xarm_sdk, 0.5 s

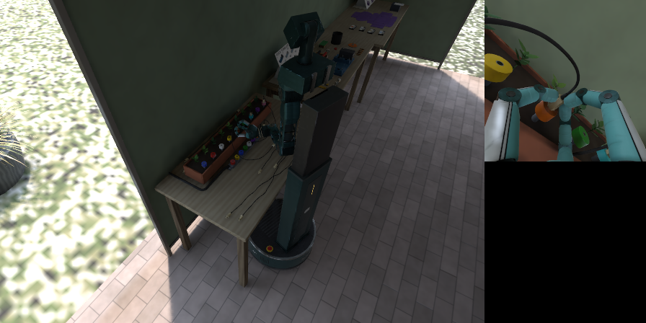R 468 36 959, 95 32 2, 30 -90 32, 7, tips 0 -20 138, 6 4 134, -8 4 134. Base. Camera -680 911 2154, 53 -43 -73, -63 -77 -1
arm.set_servo_cartesian([467.6, 35.6, 958.6, 86.0, -71.1, 112.6])
arm.set_gripper_position(43)
arm.move_thumb(0.0, -20.3, 138.1)
arm.move_index(6.2, 3.6, 133.9)
arm.move_middle(-7.6, 4.4, 134.3)
base.move(0.0, 0.0, 0.0)

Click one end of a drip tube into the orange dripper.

arm.set_servo_cartesian([467.6, 36.2, 946.8, 89.5, -71.3, 109.2])
arm.set_gripper_position(51)
arm.move_thumb(0.0, 6.7, 117.0)
arm.move_index(-14.4, -8.5, 110.2)
arm.move_middle(13.3, -7.5, 109.7)
